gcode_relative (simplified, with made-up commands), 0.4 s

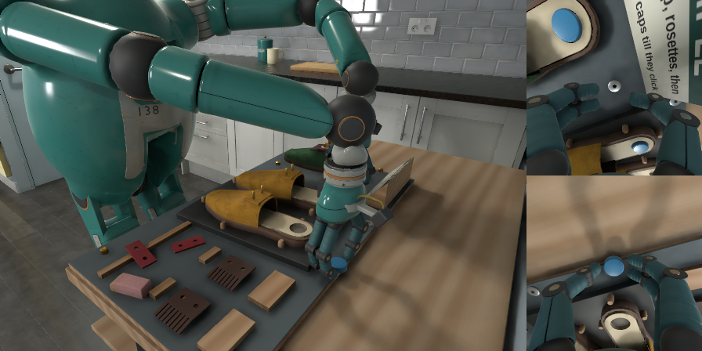R 622 -60 829, 3 1 -100, -27 -96 -2, 37, tips 0 -28 145, 12 27 146, -12 27 146. L 526 208 842, 0 -1 -100, 90 -44 0, 37, tips 0 28 130, 12 -26 130, -12 -26 130. Base. Camera 778 -489 1192, -53 73 -43, 81 58 0

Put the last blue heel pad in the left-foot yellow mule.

T1 G91 G1 X-0.1 Y0.6 Z-0.3 A0.0 B0.0 C0.0 S31.4
T1 M100 (thumb) 0.0 3.9 0.0
T1 M100 (index) 0.0 -4.3 0.4
T1 M100 (middle) 0.0 -3.2 -0.2
T2 G91 G1 X0.0 Y0.0 Z0.0 A0.0 B0.0 C0.0 S37.2
